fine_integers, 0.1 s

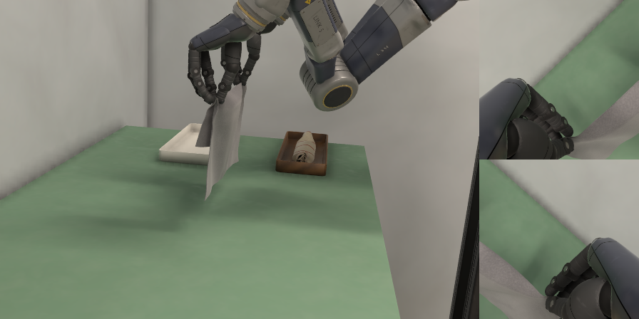R 473 141 1019, 3 0 -100, 100 8 3, 0, tips 15 38 125, 22 50 126, 4 48 126, -12 47 121, -27 49 109. L 482 353 1018, 2 -1 -100, -99 16 -2, 0, tips 15 -36 125, 22 -50 126, 4 -48 126, -12 -47 121, -28 -49 110. Base. Camera 301 1299 1176, 13 -95 -27, -99 -15 5
47296,14107,101866,21186,22887,256,0,1474,3793,12490,2180,4988,12554,407,4786,12627,-1244,4728,12137,-2709,4853,10943,48153,35330,101796,-20232,23862,-313,0,1538,-3593,12524,2191,-4998,12558,444,-4825,12627,-1241,-4664,12118,-2783,-4946,10958,0,0,0

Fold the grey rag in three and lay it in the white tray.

47299,14102,101870,21191,22891,263,0,1578,5044,12099,2071,4326,12354,447,4425,12426,-1244,4722,12137,-2746,4936,10941,48158,35326,101801,-20231,23859,-303,0,1581,-5012,12066,2067,-4282,12312,470,-4389,12416,-1241,-4659,12119,-2775,-4943,10959,4,-6,-3
